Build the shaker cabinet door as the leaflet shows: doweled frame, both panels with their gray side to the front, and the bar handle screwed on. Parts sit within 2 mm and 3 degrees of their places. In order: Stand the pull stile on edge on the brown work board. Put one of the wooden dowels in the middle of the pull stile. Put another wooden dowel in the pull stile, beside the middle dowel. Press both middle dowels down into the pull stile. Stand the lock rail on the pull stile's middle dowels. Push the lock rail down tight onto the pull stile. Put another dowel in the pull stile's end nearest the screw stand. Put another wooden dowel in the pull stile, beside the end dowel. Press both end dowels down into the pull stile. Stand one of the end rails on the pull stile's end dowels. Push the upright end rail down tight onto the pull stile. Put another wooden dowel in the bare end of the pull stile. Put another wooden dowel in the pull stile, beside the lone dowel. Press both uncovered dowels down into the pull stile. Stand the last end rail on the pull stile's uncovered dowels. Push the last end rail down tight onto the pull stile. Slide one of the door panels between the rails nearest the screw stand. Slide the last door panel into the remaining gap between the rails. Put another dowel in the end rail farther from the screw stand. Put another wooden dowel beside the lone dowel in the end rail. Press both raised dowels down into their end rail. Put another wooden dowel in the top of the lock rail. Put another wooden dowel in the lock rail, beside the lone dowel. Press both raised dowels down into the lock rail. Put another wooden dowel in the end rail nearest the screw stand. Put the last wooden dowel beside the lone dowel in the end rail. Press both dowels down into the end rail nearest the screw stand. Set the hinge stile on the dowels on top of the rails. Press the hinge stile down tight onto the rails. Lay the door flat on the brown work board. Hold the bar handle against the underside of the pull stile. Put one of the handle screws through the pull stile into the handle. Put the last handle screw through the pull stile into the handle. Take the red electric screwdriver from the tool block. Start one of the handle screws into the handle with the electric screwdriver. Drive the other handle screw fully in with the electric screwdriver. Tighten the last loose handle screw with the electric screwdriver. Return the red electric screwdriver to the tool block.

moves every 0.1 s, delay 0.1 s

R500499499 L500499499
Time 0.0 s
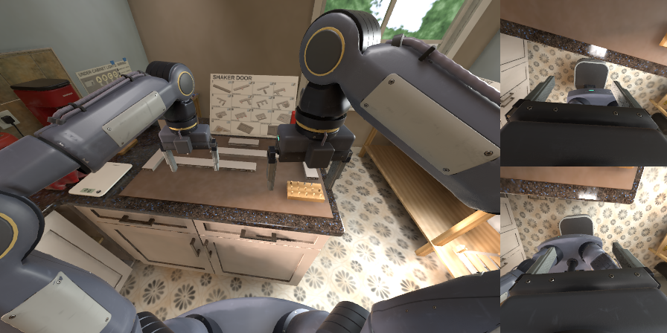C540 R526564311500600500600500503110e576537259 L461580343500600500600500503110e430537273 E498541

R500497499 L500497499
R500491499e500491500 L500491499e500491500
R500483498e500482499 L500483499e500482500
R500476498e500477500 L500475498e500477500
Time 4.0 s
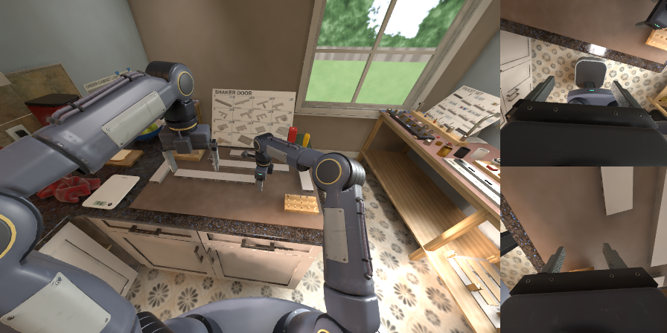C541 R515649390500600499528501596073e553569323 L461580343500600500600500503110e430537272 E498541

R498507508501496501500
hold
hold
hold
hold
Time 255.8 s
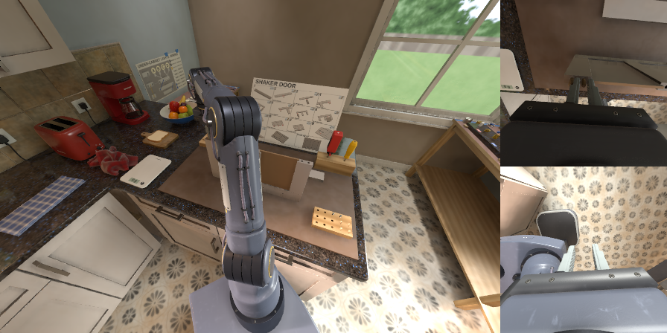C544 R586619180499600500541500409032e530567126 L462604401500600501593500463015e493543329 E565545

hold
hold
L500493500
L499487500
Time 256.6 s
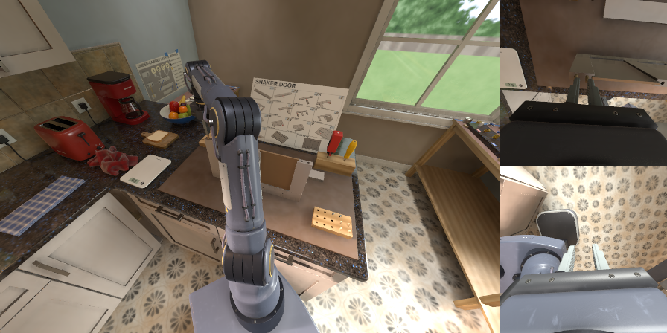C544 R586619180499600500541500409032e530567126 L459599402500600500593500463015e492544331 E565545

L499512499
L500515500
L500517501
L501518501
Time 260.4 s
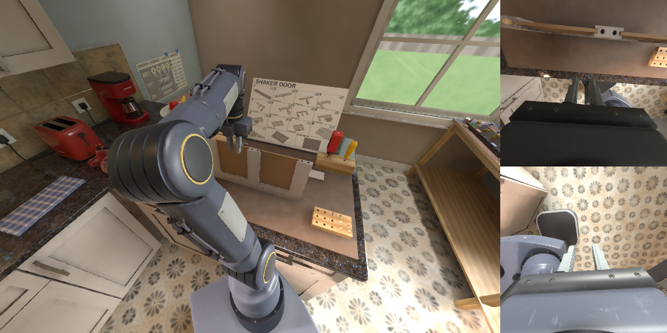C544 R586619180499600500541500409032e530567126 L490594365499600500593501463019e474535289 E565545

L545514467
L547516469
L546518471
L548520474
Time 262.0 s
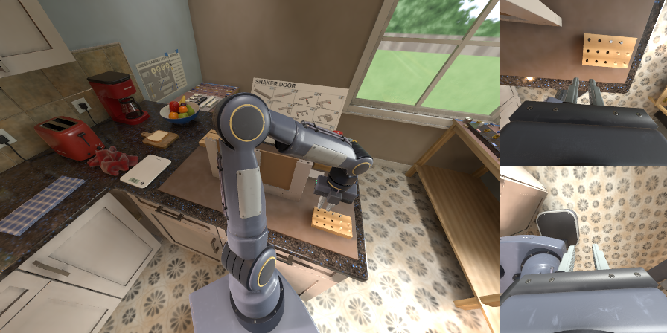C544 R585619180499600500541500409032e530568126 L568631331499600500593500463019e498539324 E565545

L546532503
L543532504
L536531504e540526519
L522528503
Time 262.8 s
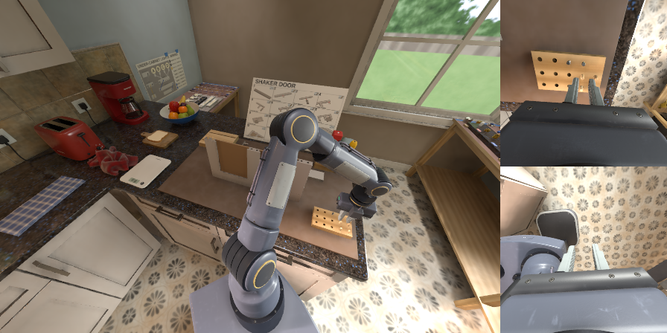C544 R585619180499600500541500409032e529568126 L593654331500600499593500464019e526555339 E565545

hold
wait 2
L498499501
L497499501
hold
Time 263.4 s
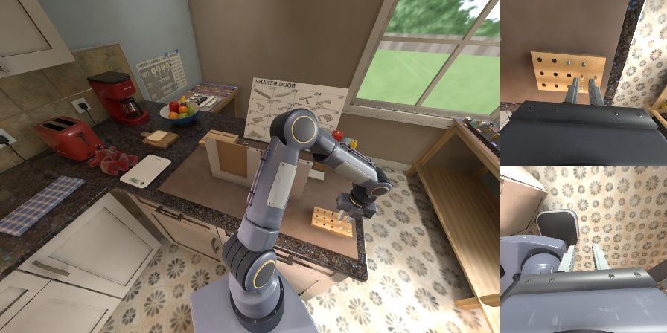C544 R585619180499600500541500409032e529567126 L593654332500600499593500464019e526555339 E565545

hold
hold
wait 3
L499506500
L499512500
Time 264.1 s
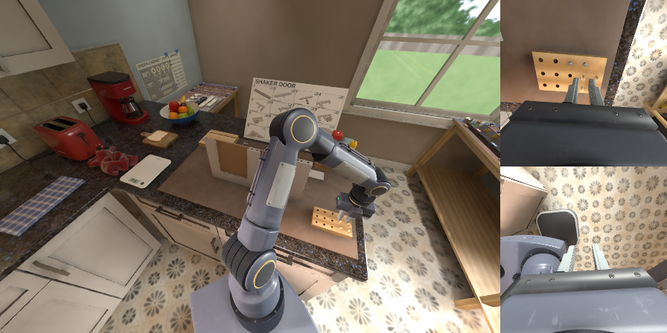C544 R585619180499600500541500409032e530567126 L593654332500600499593500464019e526555339 E565545

L499514500
L498513500
L499508499
hold
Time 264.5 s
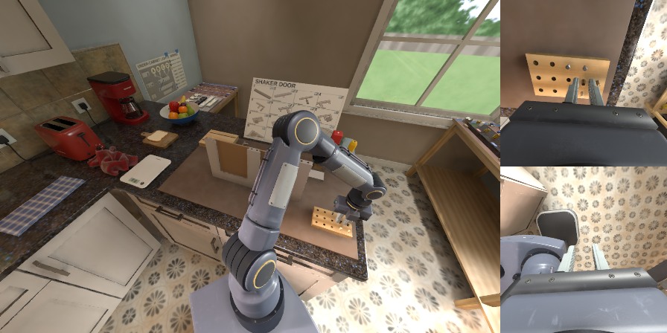C544 R585619180499600500541500409032e529567126 L592660332500600499593500464019e528556340 E565545

L499499500
L499499500501500500482
hold
hold
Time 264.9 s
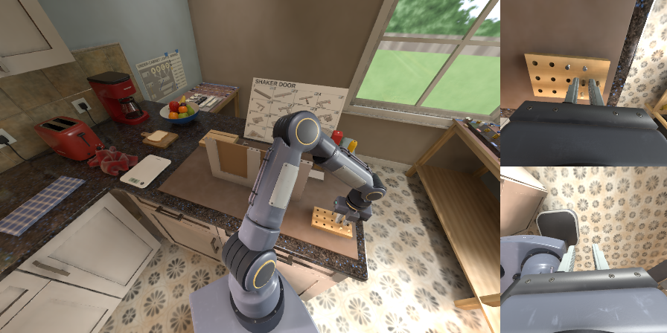C544 R585619180499600500541500409032e530567126 L593660332500600500593500464018e529557340 E565545

hold
hold
hold
hold
hold
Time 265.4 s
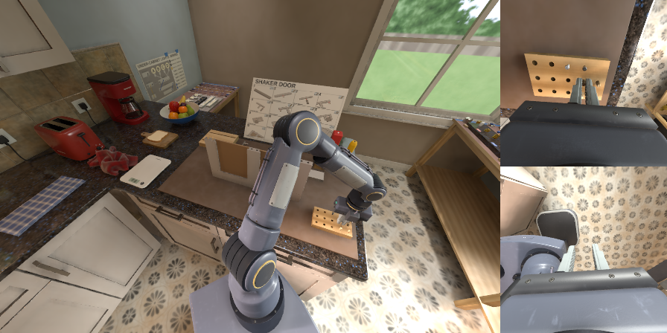C544 R585619180499600500541500409032e530567126 L593660332500600500593500464007e529557340 E565545

hold
L499492500
L498482501
L497472501
L494466502
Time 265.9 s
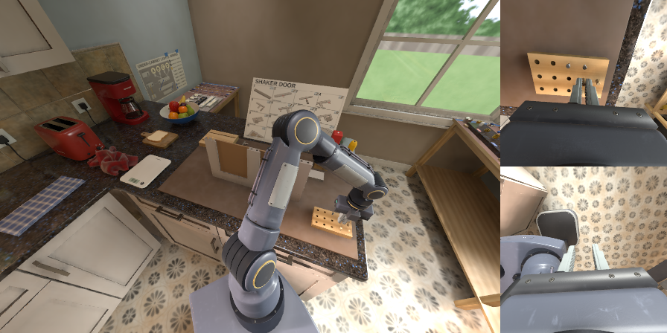C544 R585619180499600500541500409032e529567126 L592656332500600500593500463007e527555339 E565545

L486459505501500501500
L477454508502499502500
L471451510502499502500
L469451511502499502500e464482484
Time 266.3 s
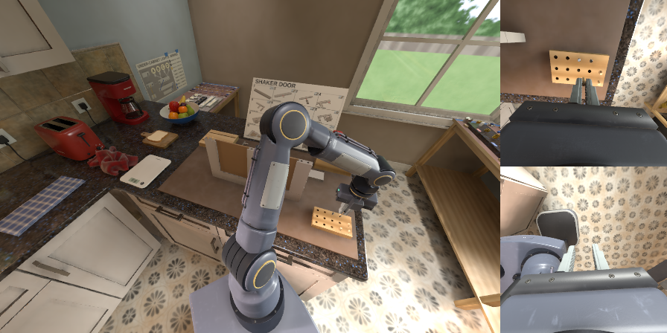C544 R585619180499600500541500409032e529567126 L587640334499600502593501464007e517548334 E565545

L469452512502500502500
L468454514501500503500
L466454515501500503500
L465455515501499502500
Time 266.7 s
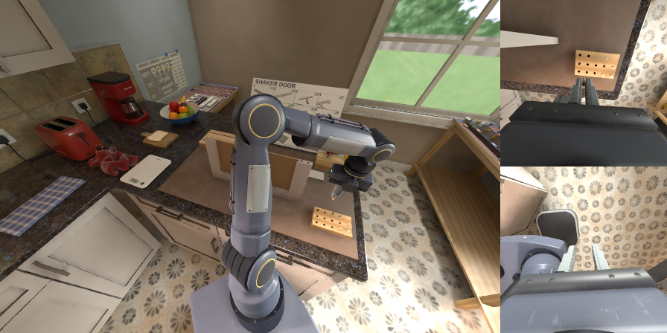C544 R586619180499600500541500409032e530567126 L575621339497600504593505465007e502541327 E565545

L464457516501499502500
L463459517
L462460519
L460462520501500502500
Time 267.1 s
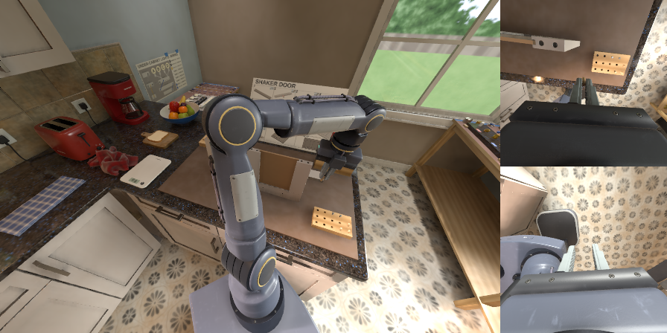C544 R586619180499600500541500409032e530567126 L560602346494600505594507465007e490537317 E565545

L459464521
L458467522
L457470523
L455474525499500500500
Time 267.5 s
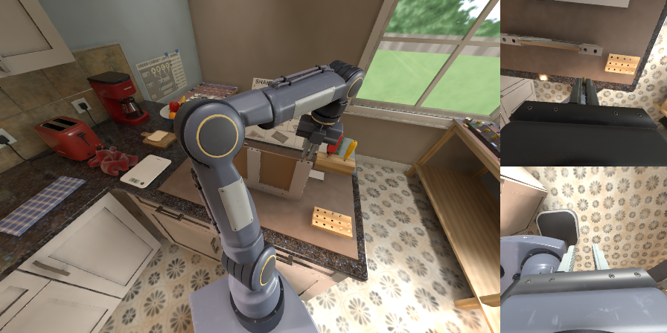C544 R586619180499600500541500409032e530567126 L544587355493600506593509465007e483535308 E565545

L454481527
L453486529499500500500
L453495532498501499500
L456505532498501498500
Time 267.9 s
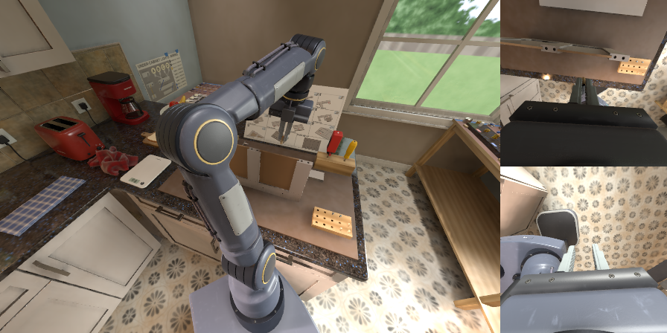C544 R586619180499600500541500409032e530567126 L525578366494600505593507465007e481534303 E565545

L459517533498501498500
L464527531498501497500
L472533527498501497500
L480535520499501497500
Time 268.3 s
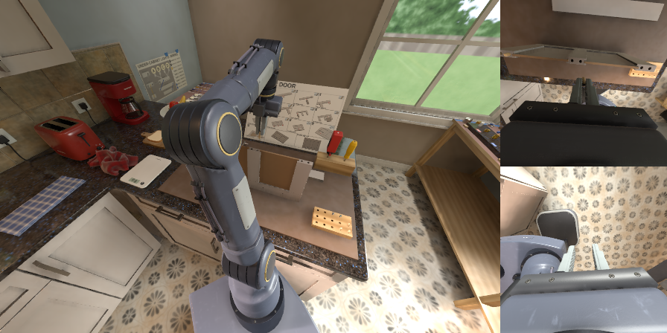C544 R586619180499600500541500409032e530568126 L508584379498600501593502463007e484535306 E565545

L490530511
L496522504500500500500
L499511501
L500504500
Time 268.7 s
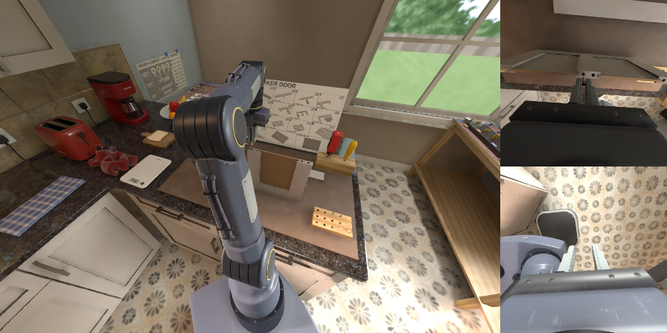C544 R586619180499600500541500409032e530568126 L503597385500600499593499462007e486535309 E565545

hold
hold
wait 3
L501500499
hold
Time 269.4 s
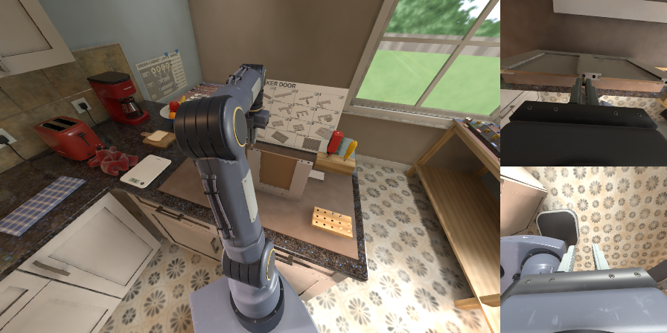C544 R586619180499600500541500409032e530567126 L503598385500600499593500463007e486535310 E565545

hold
hold
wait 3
L499504500501500499500
L498508500502500499500
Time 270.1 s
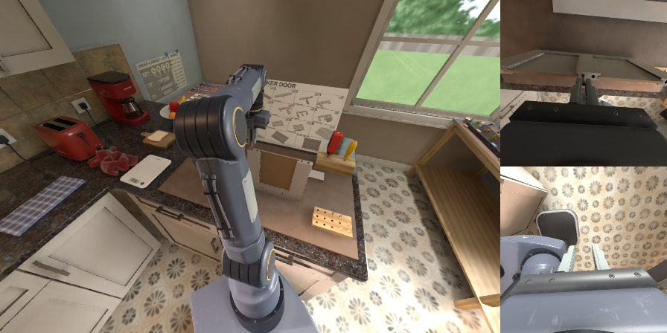C544 R586619180499600500541500409032e530567126 L503598385500600499593500463007e486535309 E565545

L498511499
L499511499501500500510
L500509500500500500508
L500507500500500500500
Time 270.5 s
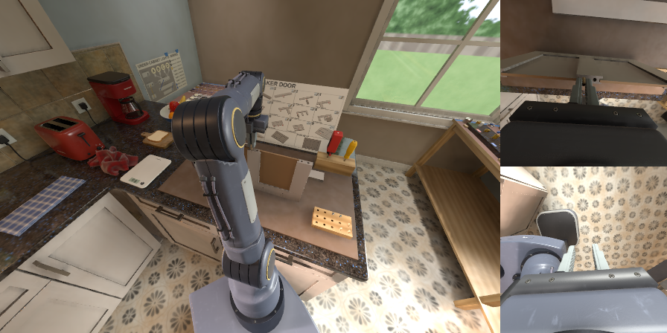C544 R586619180499600500541500409032e530568126 L503602385501600501593500463007e485535308 E565545

L500505500
hold
hold
L500502500
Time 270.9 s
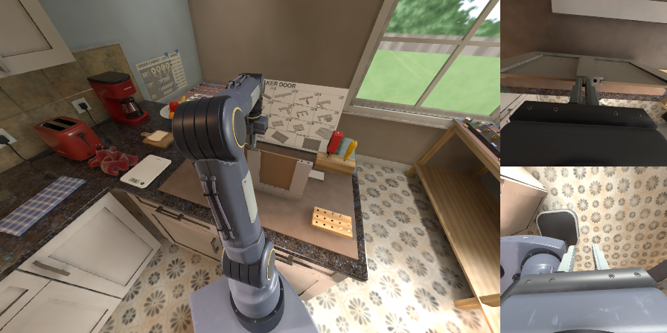C544 R586619180499600500541500409032e530568126 L503603385501600501593500463007e485535309 E565545

hold
hold
hold
hold
L500491500
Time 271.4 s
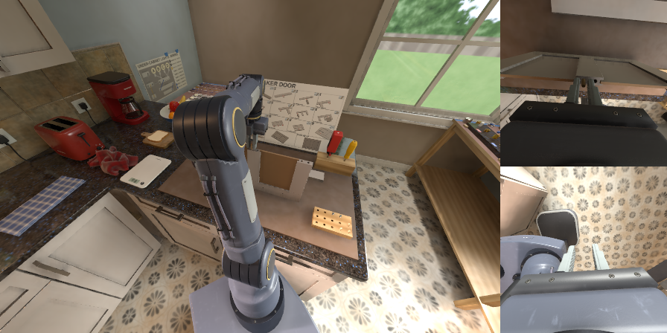C544 R586619180499600500541500409032e530568126 L503604385501600501593500463015e485535309 E565545

L502481499
L510471493
L520466487
L531467479
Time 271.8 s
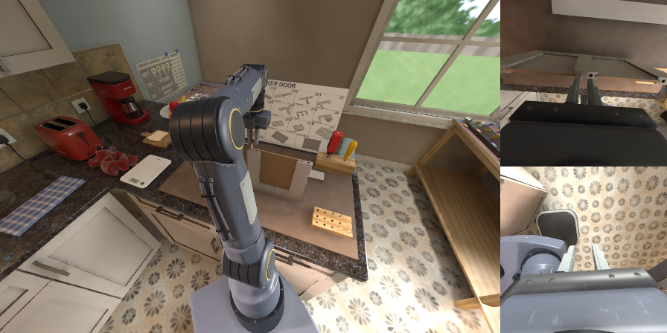C544 R586619180499600500541500409032e530567126 L506595383501600501593500463015e485535307 E565545

L539473474500500500504
L545480469
L546486468499500500500
L546494469
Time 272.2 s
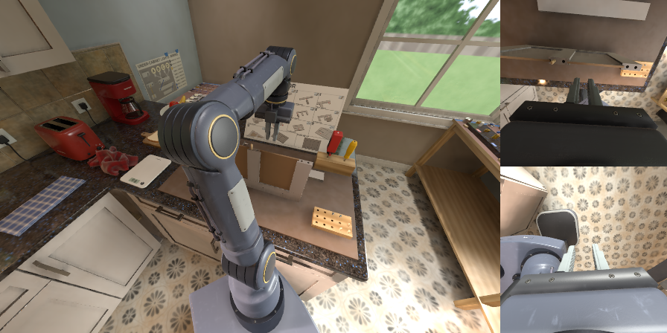C544 R586619180499600500541500409032e530567126 L522585372501600502593500463017e482534304 E565545

L547502469
L547510469499499500500
L546517468
L543523471
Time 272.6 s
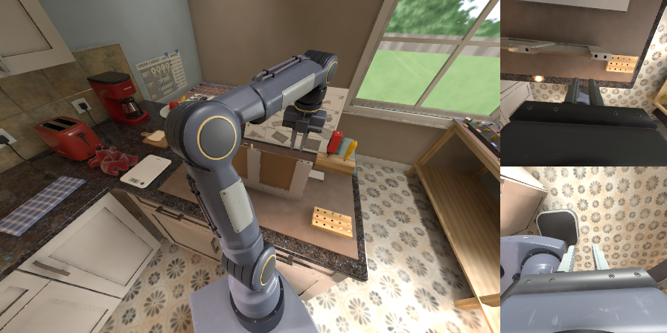C544 R586619180499600500541500409032e530567126 L541586359500600501593500463019e482535307 E565545

L541528472
L540533473
L538536474
L535538477
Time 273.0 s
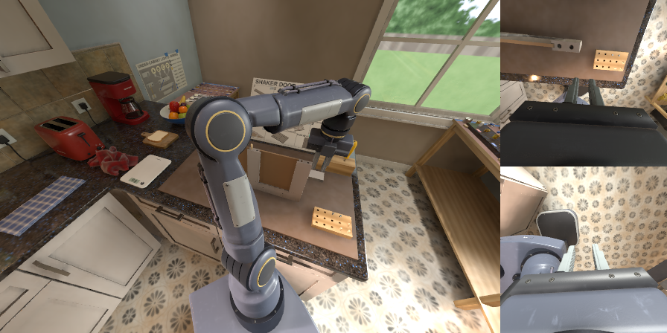C544 R586619180499600500541500409032e530567126 L558599347500600501593500464019e487536313 E565545

L533541478
L532543478499500499500e525509524
L530543479
L528545481
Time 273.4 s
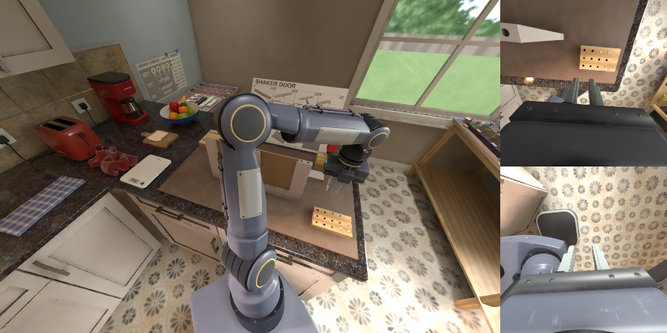C544 R585619180499600500541500409032e530567126 L572616337500600500593500464019e496538322 E565545

L527546481
L526547482
L525548483
L523547485
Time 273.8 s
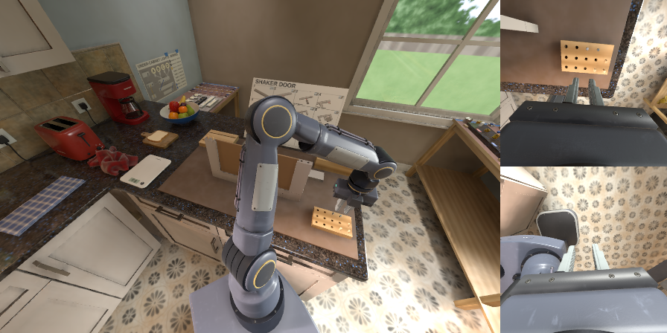C544 R585619180499600500541500409032e530568126 L584636329500600500593500464019e510544330 E565545

L518542488500500500500
L511534492
L504523497
L499511500
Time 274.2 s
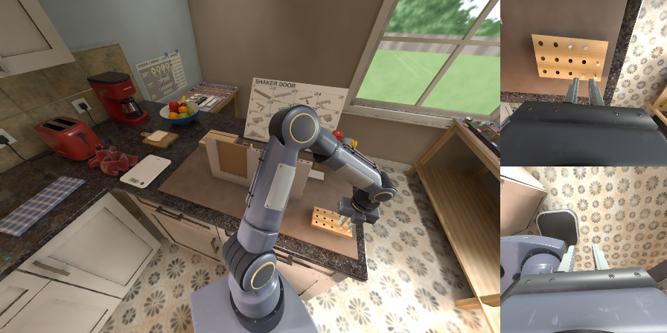C544 R585619180499600500541500409032e529568126 L590652325500600500593500464019e524551335 E565545

L498503501
hold
L499499500
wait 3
L498499500
hold
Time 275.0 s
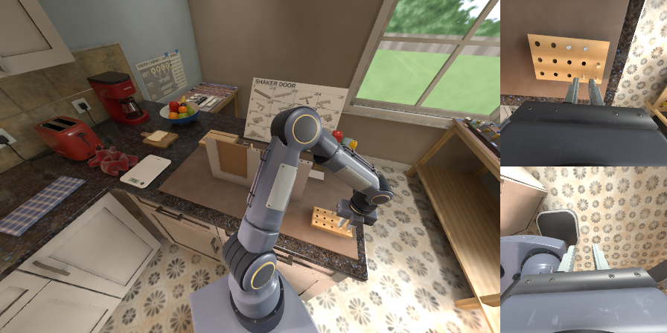C544 R585619180499600500541500409032e530567126 L590654325500600500593500464019e526552335 E565545

hold
hold
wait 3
L498506501
L498512501
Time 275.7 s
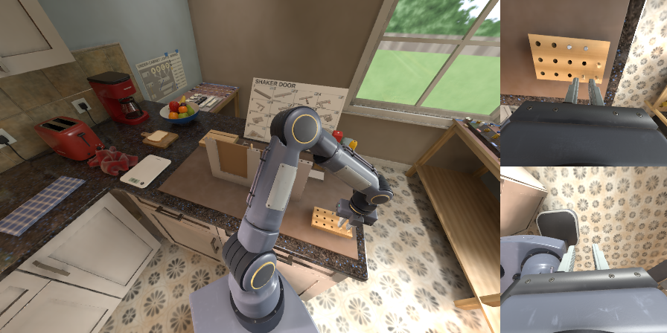C544 R585619180499600500541500409032e530567126 L590654325500600500593500464019e526552335 E565545

L498515500e506507506
L499513500
L499508500
hold
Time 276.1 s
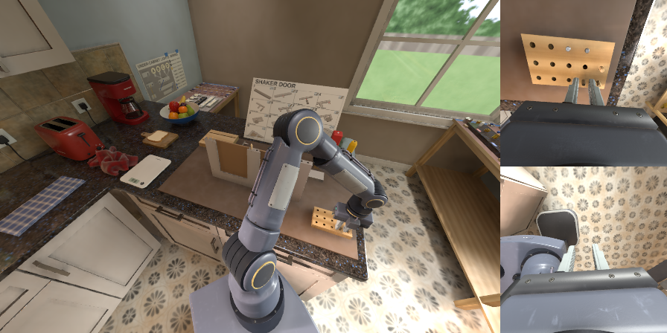C544 R585619180499600500541500409032e529567126 L590660325500600500593500464019e528554337 E565545

hold
L499499500500500500482
hold
hold
hold
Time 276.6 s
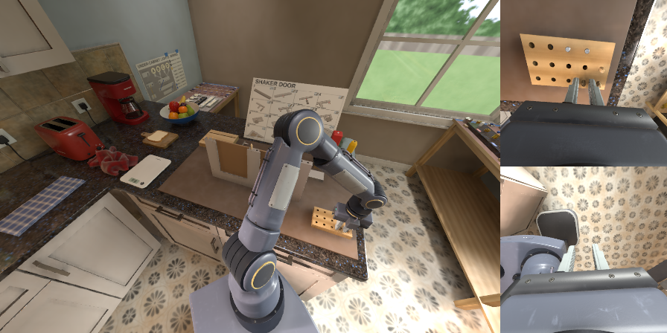C544 R585619180499600500541500409032e529568126 L590660325500600500593500464017e528554337 E565545

hold
hold
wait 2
L499491500
L499482500
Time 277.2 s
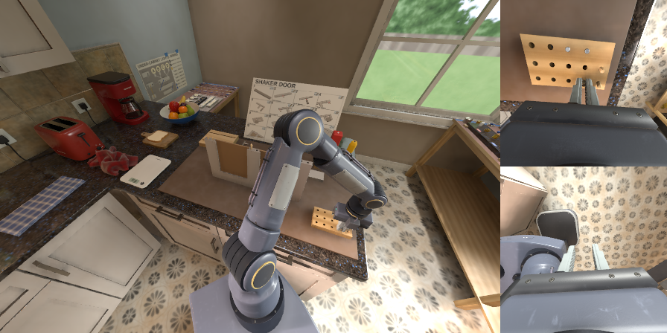C544 R585619180499600500541500409032e529567126 L590660325500600500593500464007e528554337 E565545

L497472501
L494466503
L487459508
L480454513
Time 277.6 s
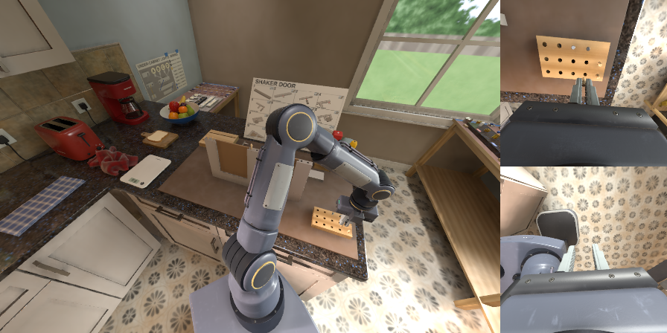C544 R585619180499600500541500409032e529567126 L588648326500600500593500464007e523550335 E565545

L475451516
L473450518
L473452518
L473453519
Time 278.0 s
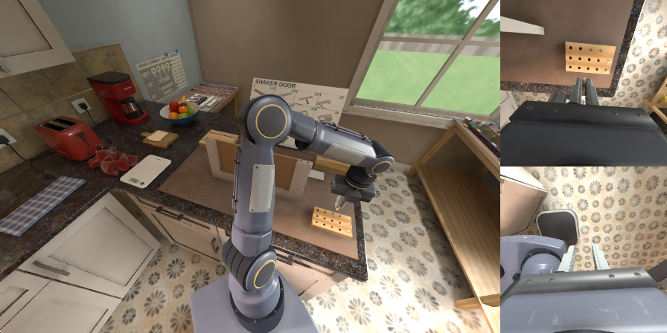C544 R586619180499600500541500409032e530567126 L579627333501600500593499464007e507542329 E565545

L471453520
L470455521
L468457521
L466458523
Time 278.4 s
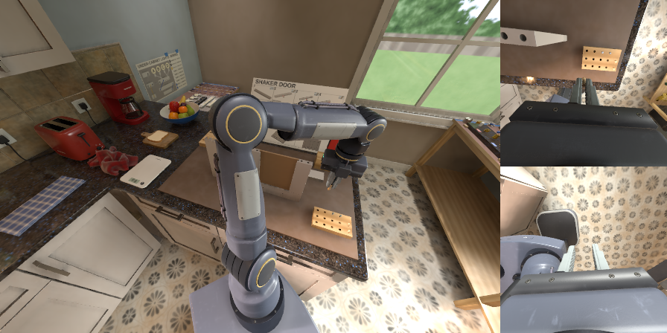C544 R586619180499600500541500409032e530567126 L567608341500600500593499464007e494538320 E565545

L465461524
L463464526
L460467528
L458471529
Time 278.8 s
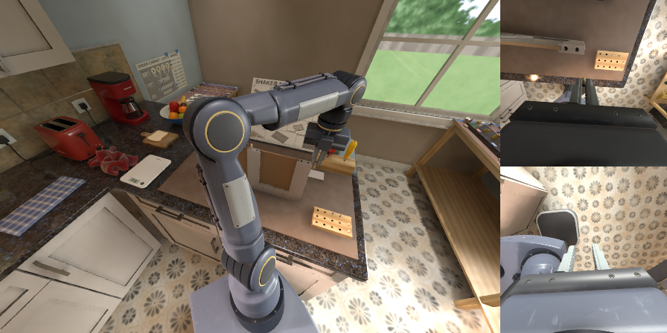C544 R586619180499600500541500409032e530567126 L552592352500600499593499464007e486536312 E565545

L456478530
L455485531500501500500
L453493533
L452500533
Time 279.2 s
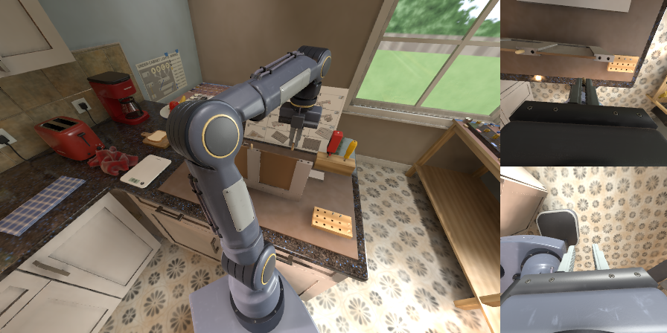C544 R586619180499600500541500409032e530567126 L534584365501600499593499463007e483535307 E565545

L453509533
L456516531
L460523527
L467525522
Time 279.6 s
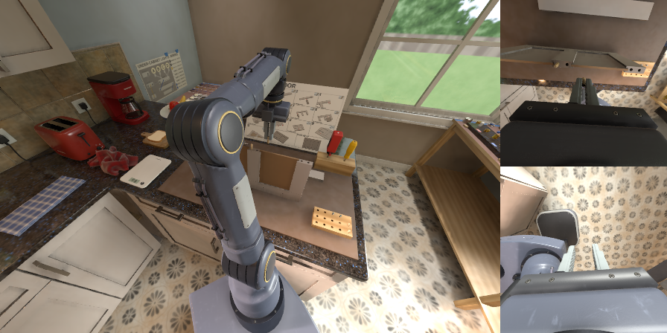C544 R586619180499600500541500409032e530568126 L515588378501600499593499463007e484535307 E565545

L480524514
L492520506
L498512501
L500504499
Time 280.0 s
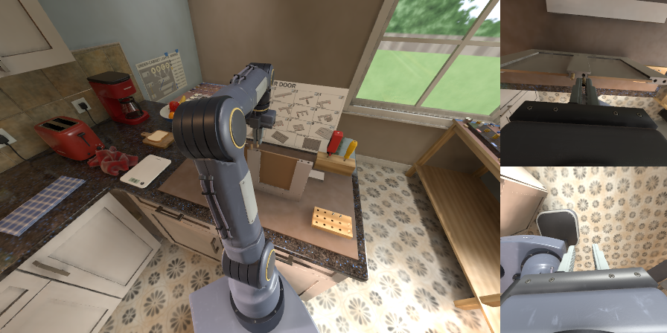C544 R586619180499600500541500409032e530568126 L508597383501600499593499463007e485535309 E565545

hold
hold
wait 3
L501500500
hold
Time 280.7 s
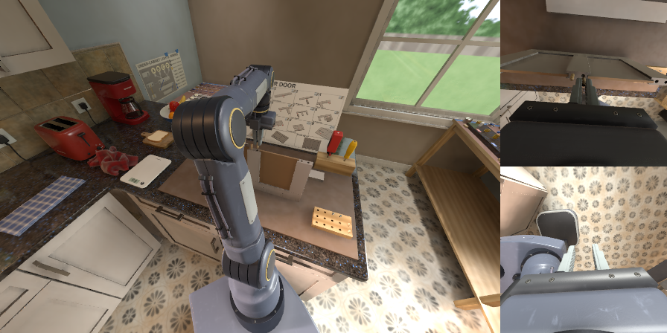C544 R586619180499600500541500409032e530567126 L508598383501600499593499463007e485535309 E565545

hold
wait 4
L499504499501500500500
L498508499502500501500
L498511500
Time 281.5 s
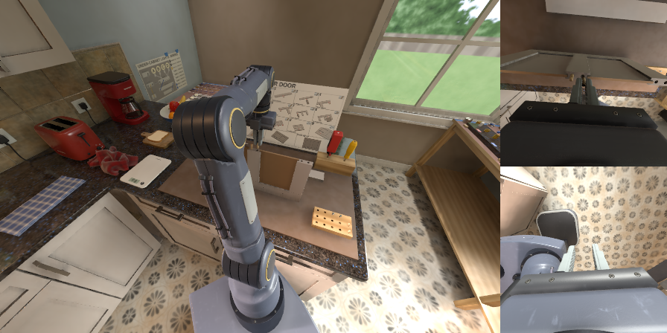C544 R586619180499600500541500409032e530567126 L509598383501600500593499463007e485535309 E565545

L499511500501500500510
L500510500500500500508
L500507500
L499506500
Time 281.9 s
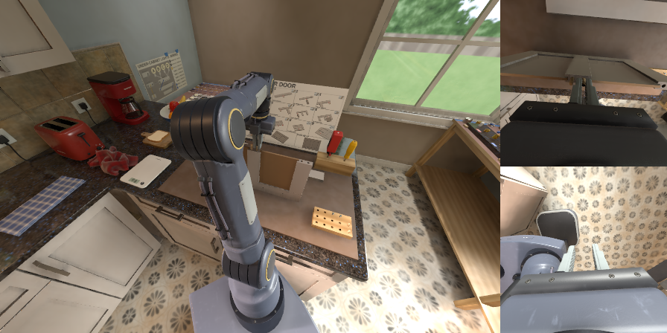C544 R586619180499600500541500409032e530568126 L508602383500600502593501463007e485535308 E565545

L499502500
hold
hold
hold
hold
